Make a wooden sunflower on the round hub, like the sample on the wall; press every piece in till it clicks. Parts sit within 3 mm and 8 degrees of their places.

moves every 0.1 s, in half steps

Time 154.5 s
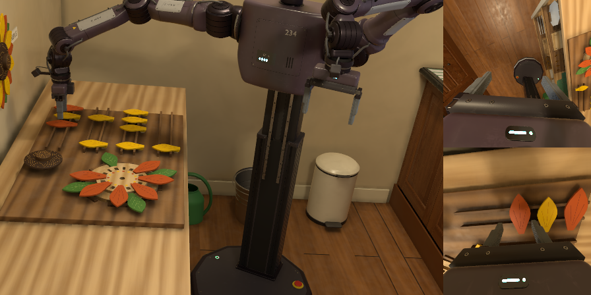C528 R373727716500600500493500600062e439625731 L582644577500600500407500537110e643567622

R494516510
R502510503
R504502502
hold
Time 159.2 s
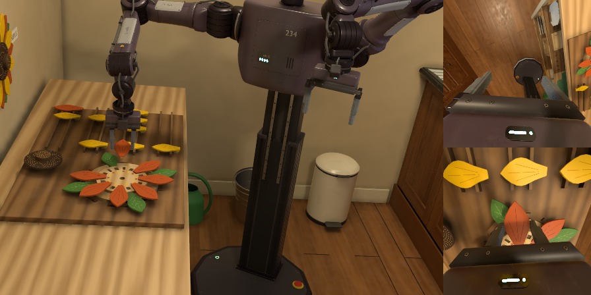C528 R439727659500600501599500510055e438624725 L582644576500600500407500537110e643567622

R518532487
R508530498500502500500
R503516501
R501504502
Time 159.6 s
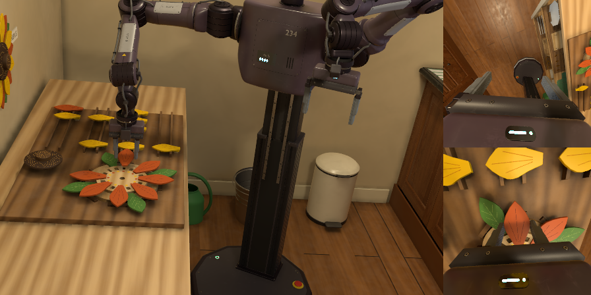C528 R442733657500600500600500507055e437625720 L582644577500600500407500537110e643567622

hold
hold
R503500501
R501504502
R502508503
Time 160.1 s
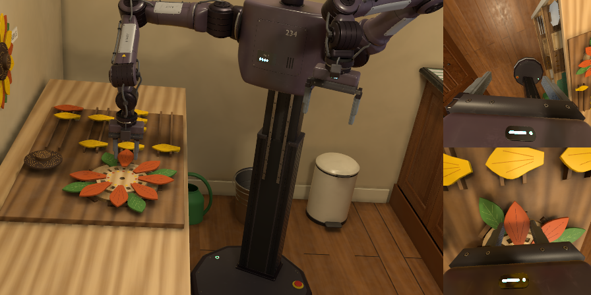C528 R441734657500600500600500507055e437625720 L582644577500600500407500537110e643567622

R504510502
R503510501
R503508501
hold
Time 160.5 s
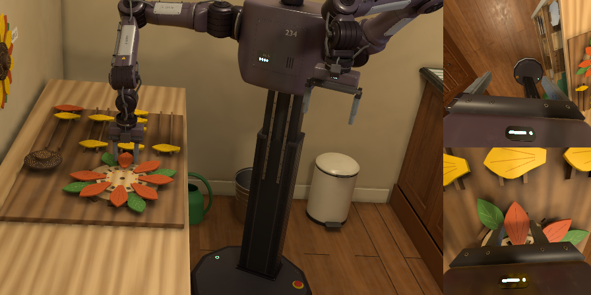C528 R441736657500600500600500507055e437626719 L582644577500600500407500537110e643567622

R503502501
R503500501
hold
R503496501
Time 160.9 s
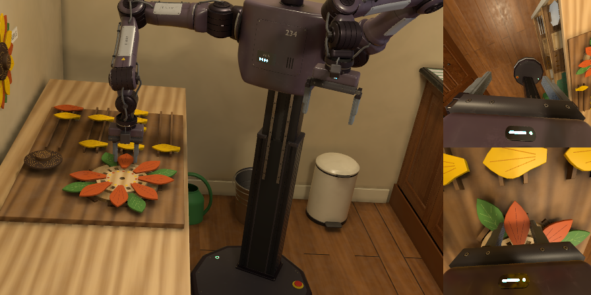C528 R441736657500600500600500507055e437626719 L582644577500600500407500537110e643567622

R503486501510498501500
R504478502517498502500
R503484501513500499500
hold
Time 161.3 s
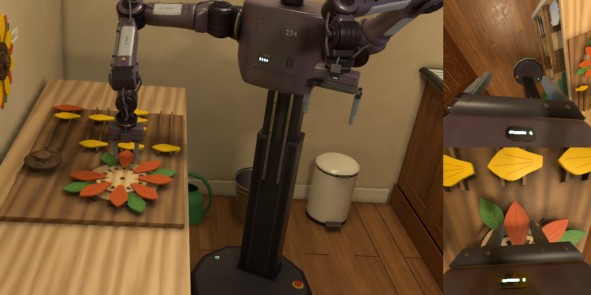C528 R442734657500600509600500508055e436626714 L583644577500600500407500537110e643567622

hold
hold
hold
hold
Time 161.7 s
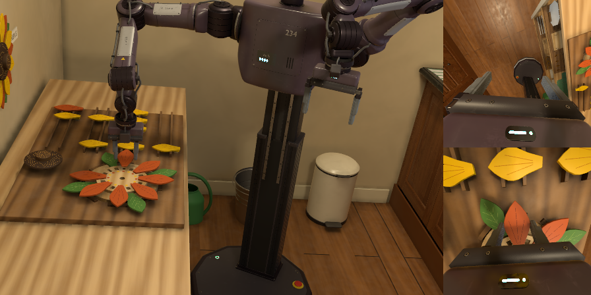C528 R441734657500600509600499508055e436626714 L582644577500600500407500537110e643567622

hold
R503500501
hold
R501504502
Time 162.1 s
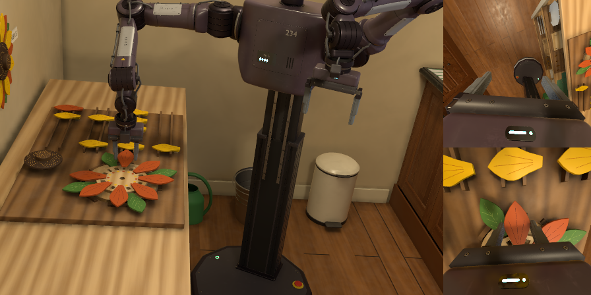C528 R441734657500600509600499508055e436626714 L582644576500600500407500537110e643567622

R501508502
R503510501
R503508501
R503504501
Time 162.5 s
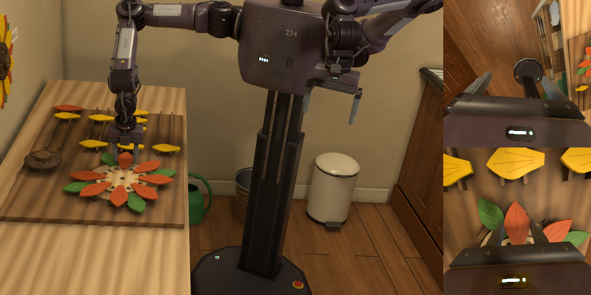C528 R441736657500600509600499507055e436627713 L582644577500600500407500537110e643567622

hold
hold
R503498501498500501510
R503498501498500501509
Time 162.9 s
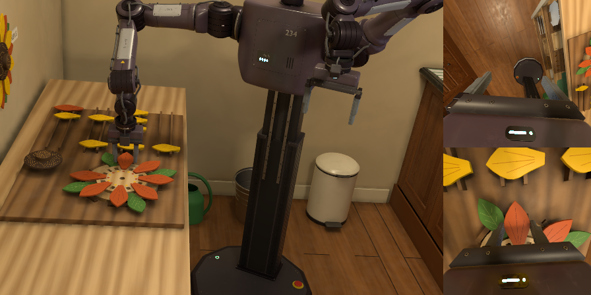C528 R441736657500600509600500507055e436627713 L582644577500600500407500537110e643567622

hold
hold
hold
hold
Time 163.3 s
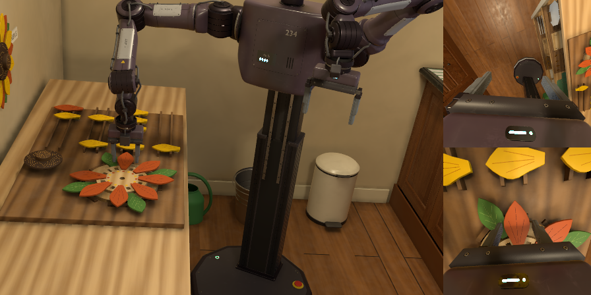C528 R441736657500600508600500507064e436627713 L582644577500600500407500537110e643567622

R503490501
R502472499
R501466490500500500460
R503474477496500500460
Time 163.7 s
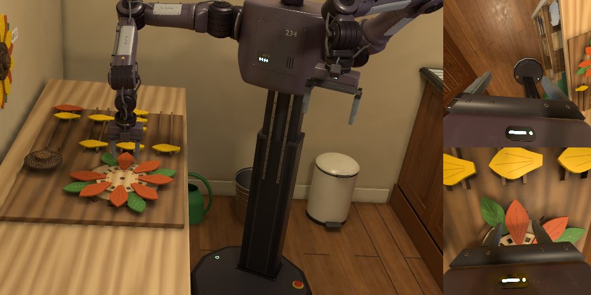C528 R441732656500600508600500507064e436626714 L582644577500600500407500537110e643567622

R506486469493500499460
R505494465493500499500
R505502465491500500460
R504506470491500500466
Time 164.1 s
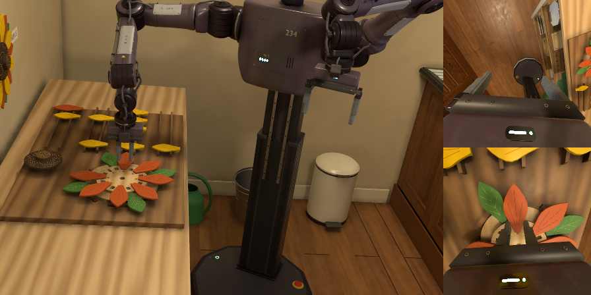C528 R442731648500600502600500507024e436626711 L582644576500600500407500537110e643567622

R503506480
R503508489
R503514494
R502520499
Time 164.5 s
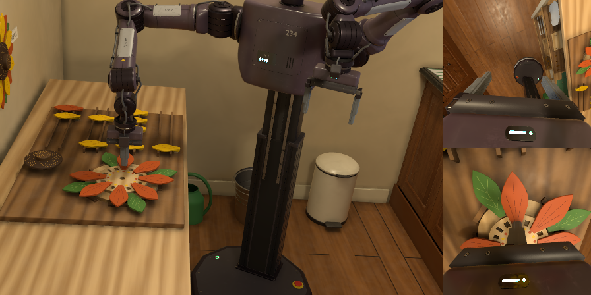C528 R442733645500600500600500507000e436627709 L582644577500600500407500537110e643567622

R501524502
R503526501
R501532502
hold
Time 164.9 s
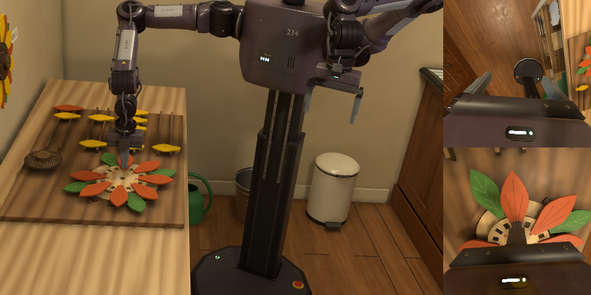C528 R442735645499600500600501507000e436628707 L583644577500600500407500537110e643567622

hold
hold
hold
R500496504500498500540e499492503
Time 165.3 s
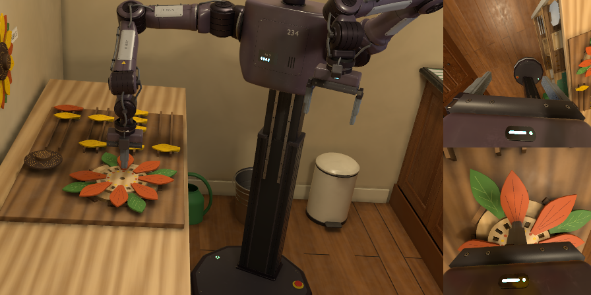C528 R442735645500600500600500507000e436628707 L583644577500600500407500537110e642567622

R495464512500494500540
R476440539498484501540
R460440576498474501540
R447464597500464500540
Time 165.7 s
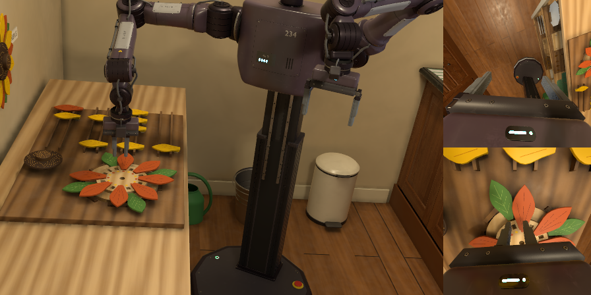C528 R436726652499600500598501519032e437624720 L582645576500600500407500537110e643567622

R442488604500456500530
R437500603500454500500
R434502598502456499500
R434500598502454499500
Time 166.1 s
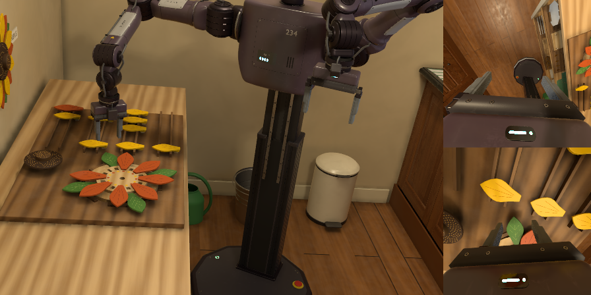C528 R422724675500600500587500550062e442623738 L582644577500600500407500537110e643567622

R437498600500454500500e531500554
R439498604498454501500e528502549
R439498606501454502500e523498536
R438500605501454502500e516494523
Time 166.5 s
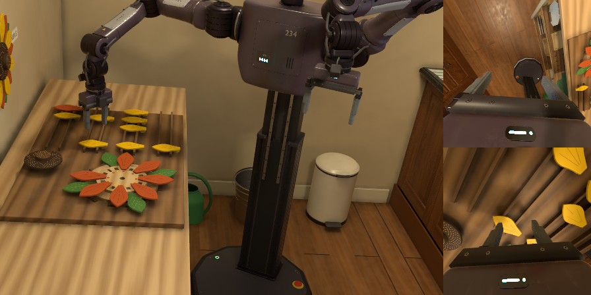C528 R407724697500600500564500577062e448622750 L583644577500600500407500537110e643568622

R436502601500454500500
R436500598500454500500
R437498600501454502500
R437498603501456502500
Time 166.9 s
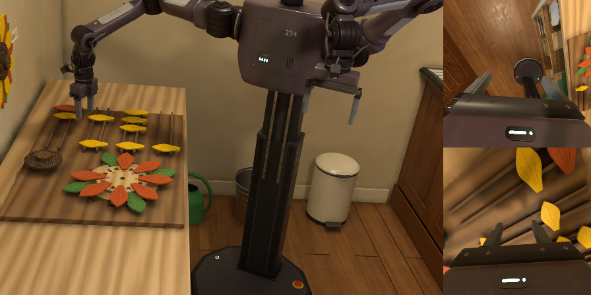C528 R392725719500600500534500594062e449620751 L582644576500600500407500537110e643568622

R438498602501456502500
R442498595498458501500
R447500588500462500500
R452502578501472502500
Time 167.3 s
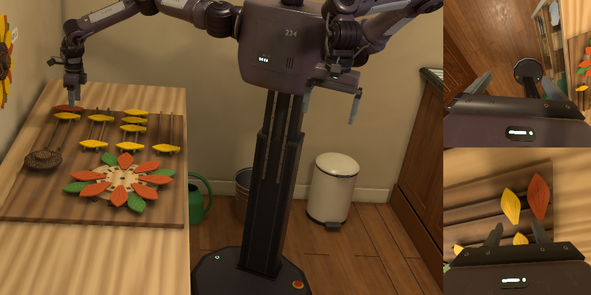C528 R378725740501600500503500600062e445620745 L582644577500600500407500537110e643568622

R460502567501482502500
R466504554501490502500
R474508540
R489514525501498502500
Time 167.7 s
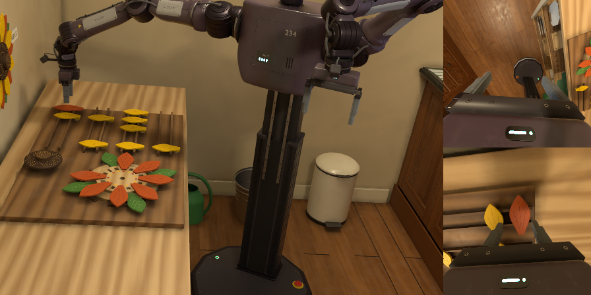C528 R370727752500600500494500600062e441625735 L582644577500600500407500537110e643568622

R499516510
R504510502
hold
hold
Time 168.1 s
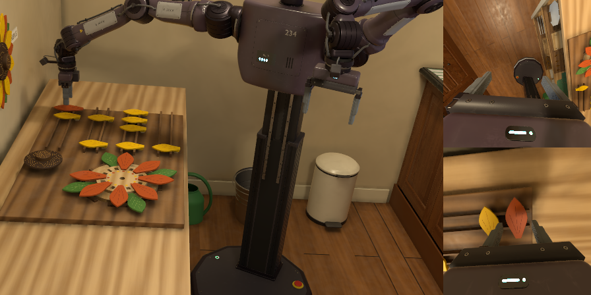C528 R369729753500600500493500600062e441626734 L582644577500600500407500537110e643568622

hold
R500514500
R500532500
R504534500
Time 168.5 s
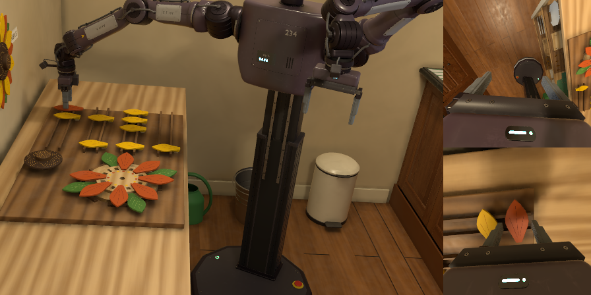C528 R369734753500600501493499600062e440628733 L582644577500600500407500537110e643568622

R504528500
R504518500
R504506502
R503500501
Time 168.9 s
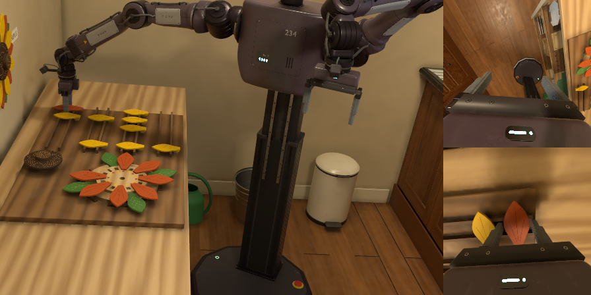C528 R369738753500600500493500600062e440630732 L582644577500600500407500537110e643568622

hold
hold
R503496501498500501481
hold
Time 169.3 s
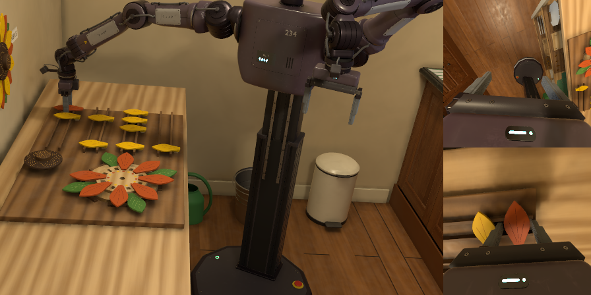C528 R369738753500600500493500600062e440631732 L582644577500600500407500537110e643568622

hold
hold
hold
hold
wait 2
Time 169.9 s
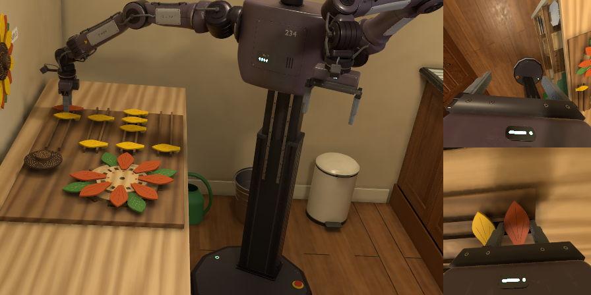C528 R369738753500600500493500600055e440630732 L582644577500600500407500537110e643568622

R502470499
R504446495501502502500
R519446473500504500500
R532452452501506497500
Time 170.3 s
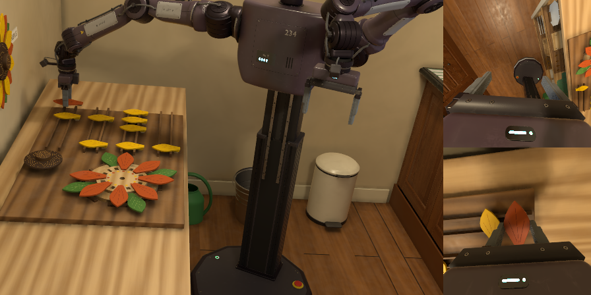C528 R370730751498600500495500600055e441625736 L582644577500600500407500537110e643568622

R540460433501510497500e516468537
R551478411501516497500
R556490397499522498500
R556494388497526499500
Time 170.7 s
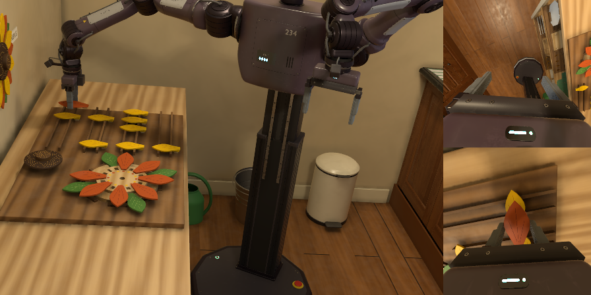C528 R380725732500600500507500600055e445619745 L582644577500600500407500537110e643567622

R556496388500526500500
R556498388500524500500
R555498390499524498500
R555496390499526498500
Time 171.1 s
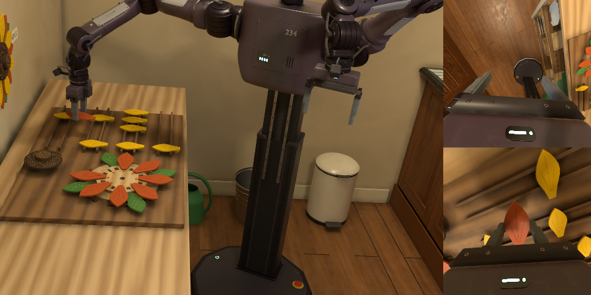C528 R392725708500600500526500597055e446619745 L582644577500600500407500537110e643567622

R556496392500526500500
R555496390498526501500
R558498391500526500500
R557498389500524500500
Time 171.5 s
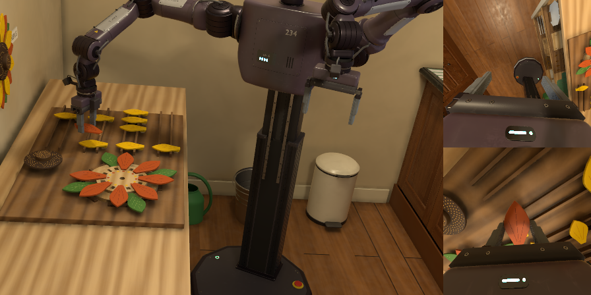C528 R404725683500600500545500590055e442621738 L582644577500600500407500537110e643567622

R555496390500524500500
R553496396500524500500
R551498404500522500500
R546502414498518501500
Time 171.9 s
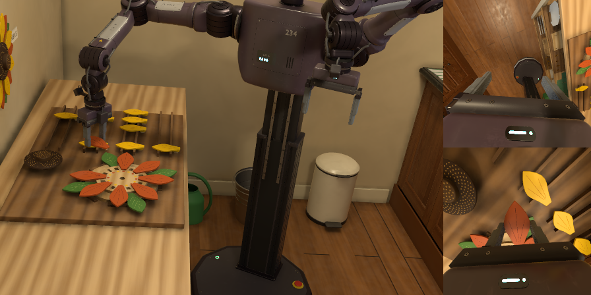C528 R416724660500600501560500580055e438625724 L582644576500600500407500537110e643567622

R537508428497514499500
R528522447499508498500
R519532469500504500500
R509532488e498508471
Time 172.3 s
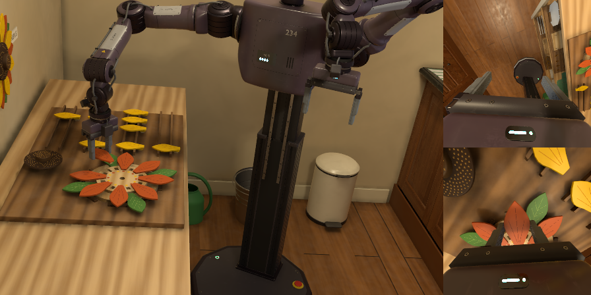C528 R422729648500600500565500576055e436629714 L582644576500600500407500537110e643567622

R503526498
hold
hold
hold
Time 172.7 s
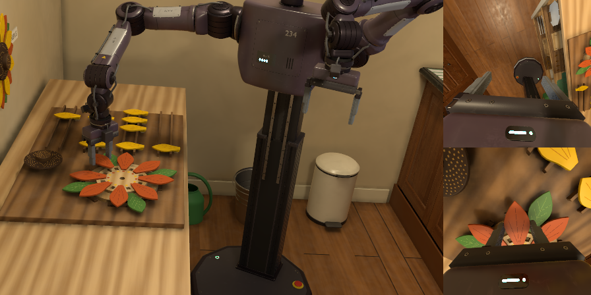C528 R422733647500600500565500576055e436629712 L582644577500600500407500537110e643568623

hold
R503502501
R501506502
R502510503
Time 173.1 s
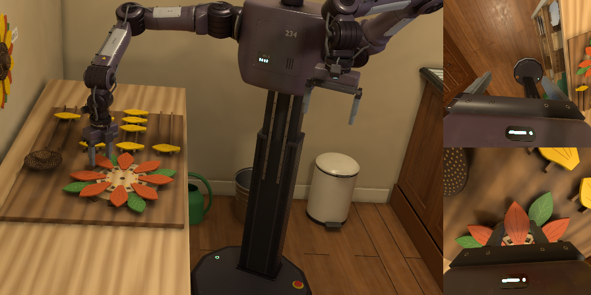C528 R422734647500600500565500576055e436630712 L582644577500600500407500537110e643568623

R504510502
R503508501
R503508501
hold
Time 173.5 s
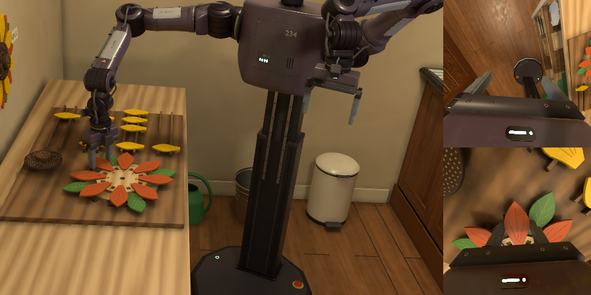C528 R422736647500600500565500576055e436630711 L582644577500600500407500537110e643568623

hold
R503498501
hold
R503498501500500500510
R503498501500500500509
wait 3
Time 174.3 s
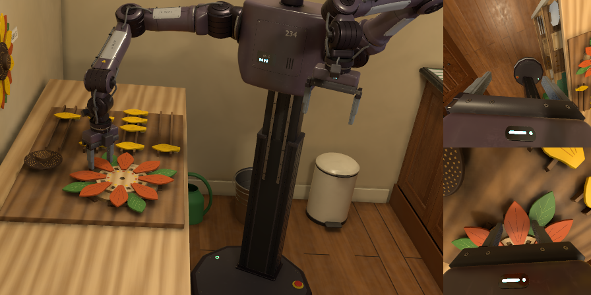C528 R422736647500600500565500576064e436630711 L582644577500600500407500537110e643568623

hold
R504496502
R504480500
R507466496500500500460
R515468489500500500460
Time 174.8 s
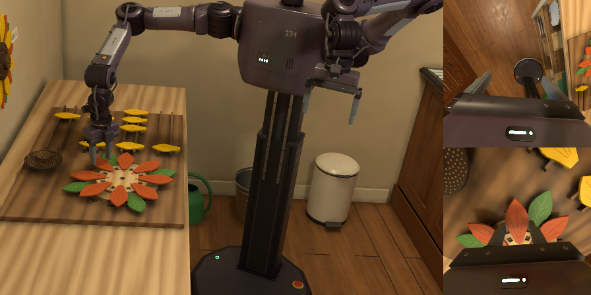C528 R423732647500600500565500576042e436629712 L582644577500600500407500537110e643568623

R525480483500500500460
R528490477500500500465
R530498476
R528504480
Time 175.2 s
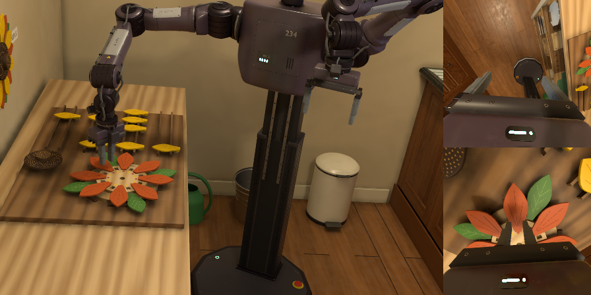C528 R429731642500600500565500576021e436630709 L582644576500600500407500537110e643568623

R523506484
R515508489
R509510495
R506516499
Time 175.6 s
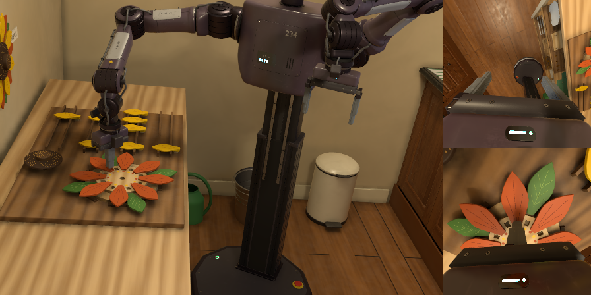C528 R432733639500600500565500576000e436631706 L582644577500600500407500537110e643568623

R503522501
R501526502
R501528502
R501530502
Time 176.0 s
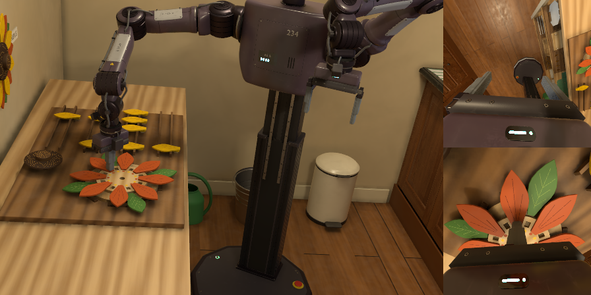C528 R432735639500600499566501576000e437632705 L584644577500600500407500537110e643568622

hold
hold
hold
R503498505500496500540
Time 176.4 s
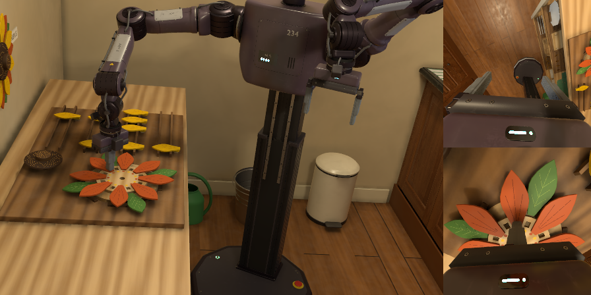C528 R432735639500600500565500576000e437632704 L583644577500600500407500537110e642568622

R504466511500490500540
R508442542498472501540
R516440581498454501540
R524462606500446500540
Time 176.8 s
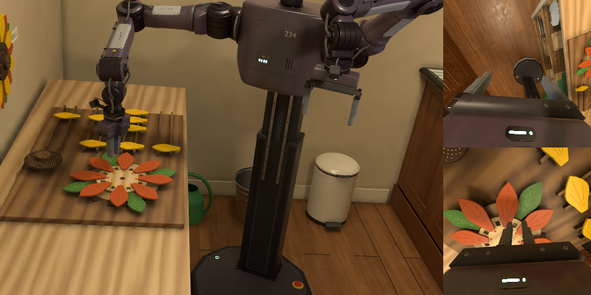C528 R433725650500600500544500590026e436628717 L582644576500600500407500537110e643568623

R525486612500444500539
R521500605500448500500
R517504594502452499500
R516504581502458499500
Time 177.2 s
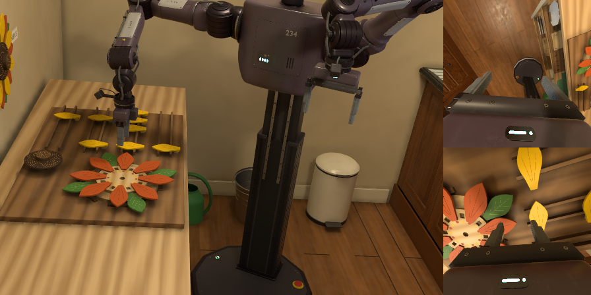C528 R437725673500600500507500600058e442622737 L582644577500600500407500537110e643568623

R515504570500466500500
R513506559500478500500e522490543
R512512549500490500500e517498530
R508516526
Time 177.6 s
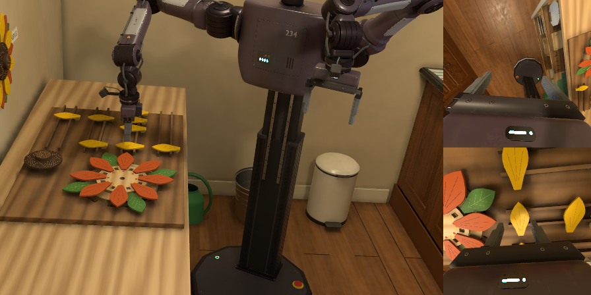C528 R439727685500600500492500600058e447619747 L583644577500600500407500537110e643568622

R503516510
R501510502
hold
hold
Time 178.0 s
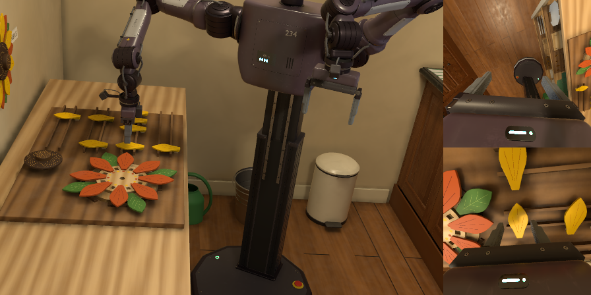C528 R439729685500600500493500600058e447619747 L582644576500600500407500537110e643568622

R504498502500500500500
R504502502
R504516502
R502530503500502500500
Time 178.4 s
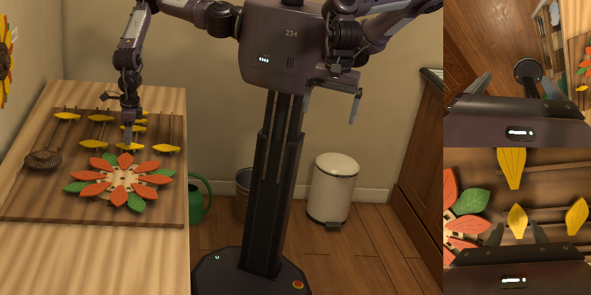C528 R439732686500600500493500600058e446619746 L583644577500600500407500537110e643568622

R501534502
R502528499
R503518501
R504508502
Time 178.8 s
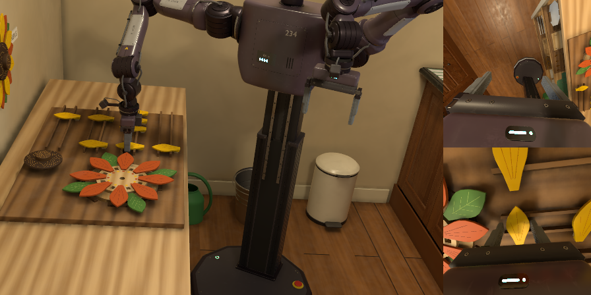C528 R439738685500600500493500600058e444621743 L582644576500600500407500537110e643568622

hold
hold
R502498499500500500481
hold
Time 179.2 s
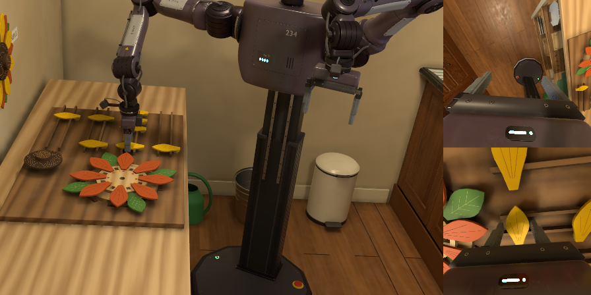C528 R439738685500600500493500600058e444621743 L582644577500600500407500537110e643568622

hold
hold
hold
hold
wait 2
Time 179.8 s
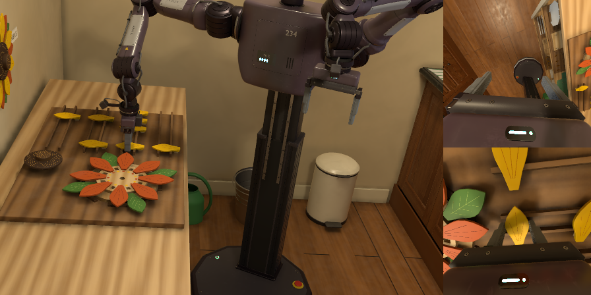C528 R439738685500600500493500600051e444621743 L582644577500600500407500537110e643568622

R501472502
R499446494
R487440466500508500500
R471446433500518500500
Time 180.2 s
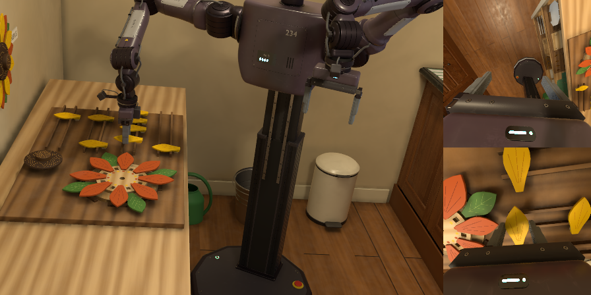C528 R437727680500600500498500600051e445620745 L583644577500600500407500537110e643568622

R457466405500524500500
R452488392501528502500
R451496390501528502500
R455496397500528500500
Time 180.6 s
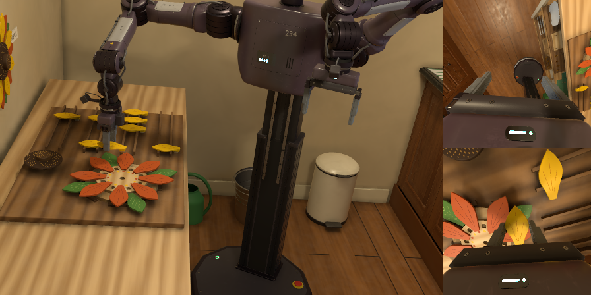C528 R426725656500600500518500598051e438625726 L582644576500600500407500537110e643568622

R462496409500524500500e483514401
R466498420499520503500
R472506435499516503500
R480520454498510501500
